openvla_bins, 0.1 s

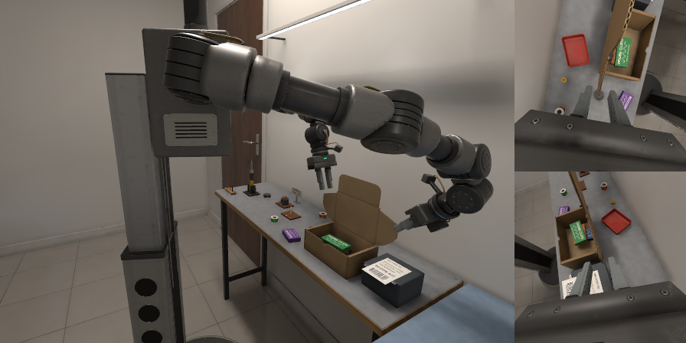R 427 160 783, -27 53 81, 92 -10 37, 31. L 269 57 1060, 16 99 -4, -88 12 -46, 30. Base. Camera 543, 1 -97 -26

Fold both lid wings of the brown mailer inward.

127 129 131 128 125 127 71 129 133 128 128 128 128 69 128 128 128
